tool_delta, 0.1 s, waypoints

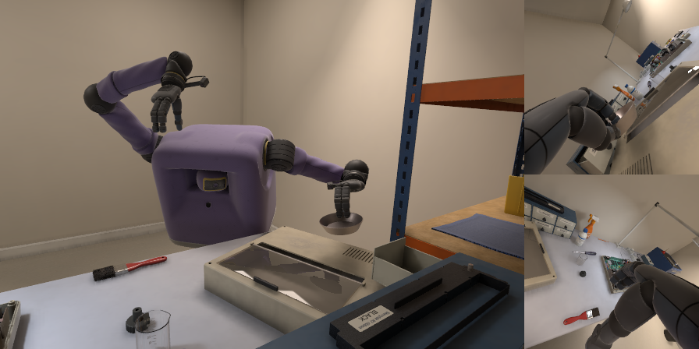R -246 22 781, 0 100 0, -21 0 -98, 83, tips 17 -11 104, 26 92 107, 7 92 107. L 216 233 716, -13 79 -59, 42 59 69, 0, tips 17 -35 104, 26 -47 106, 7 -47 106. Camera 390, 0 18 98, 100 -2 0

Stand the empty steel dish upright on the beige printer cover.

R499501500500500500500 L520532520509529507501t507462474i500529478m500521486
